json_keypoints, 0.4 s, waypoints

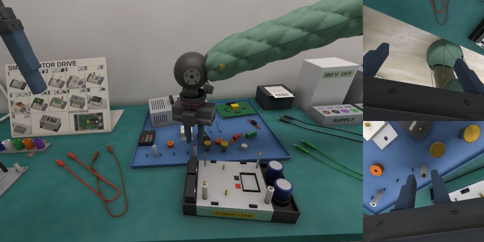R 696 144 916, 0 0 -100, -52 -85 0, 26. L 532 446 1183, 0 0 -100, 0 -100 0, 110. Camera 278 228 1251, 84 -10 -53, -16 -98 -7
{"right": {"points": [696.2, 143.6, 1035.8, 708.2, 163.5, 915.9, 684.3, 124.2, 915.8]}, "left": {"points": [531.8, 445.8, 1302.6, 531.7, 380.6, 1182.7, 531.6, 510.6, 1182.5]}}

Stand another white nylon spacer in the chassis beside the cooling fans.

{"right": {"points": [696.1, 142.9, 1011.9, 708.0, 162.9, 892.0, 684.1, 123.6, 891.9]}, "left": {"points": [532.3, 445.7, 1302.6, 532.0, 380.4, 1182.7, 532.0, 510.4, 1182.5]}}
